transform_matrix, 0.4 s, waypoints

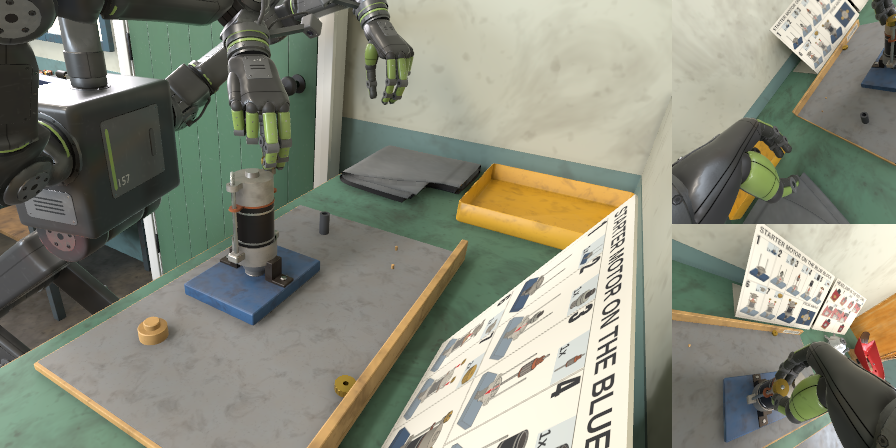R 433 -135 204, 0 0 -100, 59 -81 0, 18, tips 15 31 124, 24 64 125, 6 64 125, -10 43 56, -22 42 51. L 529 212 239, 0 0 -100, -76 65 0, 33, tips 15 -23 125, 24 -70 125, 6 -71 125, -10 -40 66, -22 -39 59. Base. Camera 678 -728 427, -21 87 -46, 96 26 5
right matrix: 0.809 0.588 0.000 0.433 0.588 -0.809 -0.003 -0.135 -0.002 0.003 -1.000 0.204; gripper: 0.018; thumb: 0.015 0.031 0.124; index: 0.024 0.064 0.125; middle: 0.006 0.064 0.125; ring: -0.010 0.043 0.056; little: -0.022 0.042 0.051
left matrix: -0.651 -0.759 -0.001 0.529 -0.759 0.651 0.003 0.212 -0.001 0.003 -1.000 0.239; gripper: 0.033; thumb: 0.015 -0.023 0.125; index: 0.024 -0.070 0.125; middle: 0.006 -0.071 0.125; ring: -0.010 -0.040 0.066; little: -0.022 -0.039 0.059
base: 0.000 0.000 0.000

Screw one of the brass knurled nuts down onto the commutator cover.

right matrix: 0.162 0.987 -0.009 0.432 0.987 -0.162 0.007 -0.136 0.005 -0.010 -1.000 0.205; gripper: 0.025; thumb: 0.014 0.027 0.124; index: 0.023 0.067 0.125; middle: 0.006 0.067 0.125; little: -0.021 0.041 0.052
left matrix: -0.651 -0.759 -0.001 0.529 -0.759 0.651 0.005 0.211 -0.003 0.004 -1.000 0.239; gripper: 0.032; middle: 0.006 -0.071 0.126; ring: -0.010 -0.041 0.065; little: -0.021 -0.039 0.059
